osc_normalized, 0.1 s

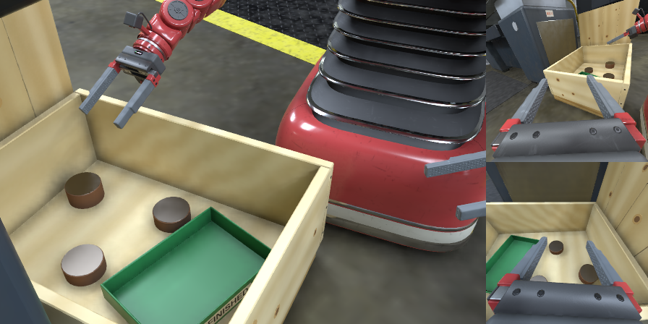R 442 -458 324, 89 -16 -43, -20 -98 -4, 80. L 463 119 367, 51 -85 -12, -86 -50 -9, 80. Camera 987 55 791, -71 -31 -64, -40 92 -1

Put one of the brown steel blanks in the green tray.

[0.102, 0.017, -0.082, 0.004, 0.072, 0.040, -1.00, 0.012, 0.027, 0.000, 0.000, 0.000, 0.000, -1.00]
